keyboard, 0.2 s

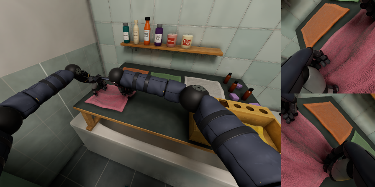R -99 421 510, 1 100 2, 12 -2 99, 0, tips 16 46 121, 20 62 126, 5 59 125, -12 54 122, -28 55 109. L -274 446 574, 0 100 1, -52 1 -85, 58, tips 15 -10 125, 21 -83 125, 4 -83 125, -13 -83 122, -28 -85 109. Base. Head -3 39. Camera 464, 0 63 78, 100 0 0

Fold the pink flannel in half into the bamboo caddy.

L> f3 x1
